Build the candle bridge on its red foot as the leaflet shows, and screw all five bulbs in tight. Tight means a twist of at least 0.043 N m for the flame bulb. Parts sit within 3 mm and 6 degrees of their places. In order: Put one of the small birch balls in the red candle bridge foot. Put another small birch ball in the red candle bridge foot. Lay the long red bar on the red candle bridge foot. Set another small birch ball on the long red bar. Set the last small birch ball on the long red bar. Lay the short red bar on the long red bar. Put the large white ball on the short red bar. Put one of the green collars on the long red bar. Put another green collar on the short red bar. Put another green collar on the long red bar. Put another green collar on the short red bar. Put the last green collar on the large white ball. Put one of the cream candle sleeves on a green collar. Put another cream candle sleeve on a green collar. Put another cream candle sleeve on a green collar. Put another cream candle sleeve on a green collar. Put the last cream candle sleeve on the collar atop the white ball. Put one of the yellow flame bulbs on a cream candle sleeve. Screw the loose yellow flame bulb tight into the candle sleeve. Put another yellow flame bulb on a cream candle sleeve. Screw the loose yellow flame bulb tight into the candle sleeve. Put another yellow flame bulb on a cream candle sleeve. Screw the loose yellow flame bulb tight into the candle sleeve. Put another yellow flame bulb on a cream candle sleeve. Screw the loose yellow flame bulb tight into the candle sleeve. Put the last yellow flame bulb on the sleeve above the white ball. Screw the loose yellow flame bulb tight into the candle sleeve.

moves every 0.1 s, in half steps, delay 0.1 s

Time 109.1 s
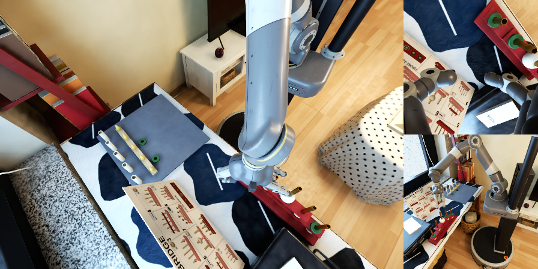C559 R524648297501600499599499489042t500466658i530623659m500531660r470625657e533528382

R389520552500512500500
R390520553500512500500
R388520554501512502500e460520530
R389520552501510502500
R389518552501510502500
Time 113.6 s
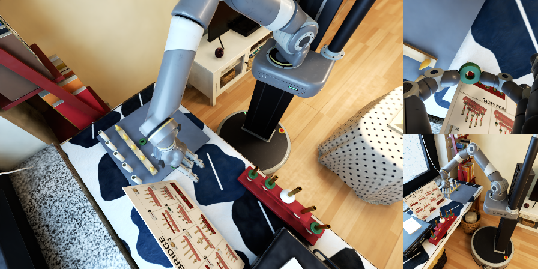C559 R477671314499600500596501471029t500471658i530600675m500524660r470600674e513544386

R603458439499484498500
R604458440499484498500
R605458444499484498500r500498501
R608458447499484498500
R608458452500484500500
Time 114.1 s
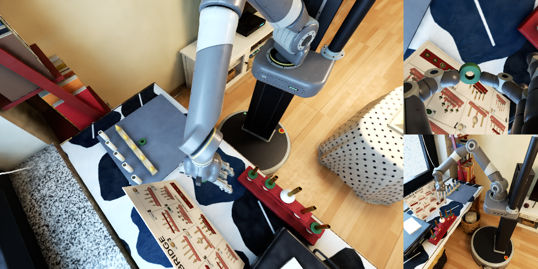C559 R503660299500600500599500484029t500471658i530599675m500524660r470598675e525536379

R611458455502484499500
R612458457502484499500
R613458460499484498500
R613458465499484498500
R614458469500484500500
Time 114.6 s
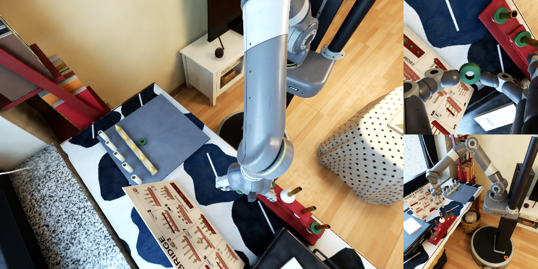C559 R535648288500600500600500500029t500471658i530599675m500524660r470597676e538530373

R613460467500484500500e535492479
R616460468501484497500
R614462469501484497500
R616470468500484500500
R616484468500484500500
